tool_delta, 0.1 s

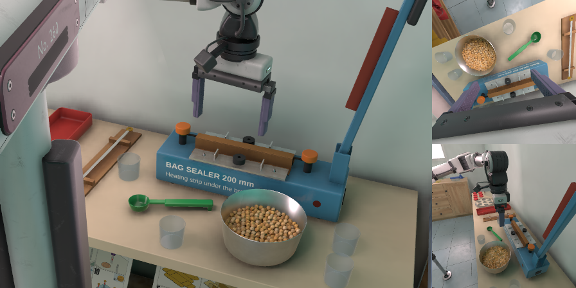R 57 500 904, -1 100 1, -91 -1 40, 110. Base. Camera 710, 3 52 85, 100 -7 0

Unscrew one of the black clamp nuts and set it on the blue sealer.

R478502506500500513460
